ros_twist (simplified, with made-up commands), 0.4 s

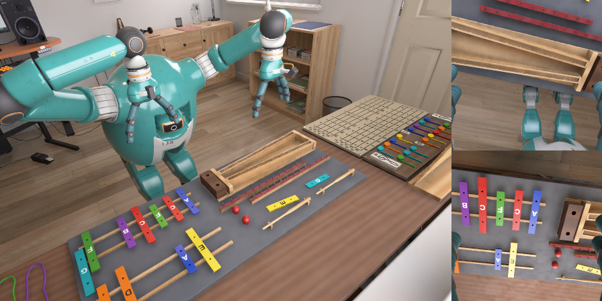R 327 -176 292, 0 0 -100, 0 100 0, 126, tips 0 -75 146, 12 74 147, -12 74 147. L 498 153 288, 0 0 -100, 0 -100 0, 126, tips 0 75 145, 12 -74 147, -12 -74 147. Base. Camera 974 -481 662, -61 55 -57, 70 71 -7

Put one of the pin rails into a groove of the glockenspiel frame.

right_twist: {linear: {x: 0.000, y: 0.000, z: 0.000}, angular: {x: 0.00, y: 0.00, z: 0.00}}
right_gripper: {position: 0.126}
right_thumb: {thumb_x: 0.000, thumb_y: 0.000, thumb_z: 0.000}
right_index: {index_x: 0.000, index_y: 0.000, index_z: 0.000}
right_middle: {middle_x: 0.000, middle_y: 0.000, middle_z: 0.000}
left_twist: {linear: {x: 0.000, y: 0.000, z: 0.000}, angular: {x: 0.00, y: 0.00, z: 0.00}}
left_gripper: {position: 0.126}
left_thumb: {thumb_x: 0.000, thumb_y: 0.000, thumb_z: 0.000}
left_index: {index_x: 0.000, index_y: 0.000, index_z: 0.000}
left_middle: {middle_x: 0.000, middle_y: 0.000, middle_z: 0.000}
cmd_vel: {linear: {x: 0.015, y: 0.025}, angular: {z: -0.018}}
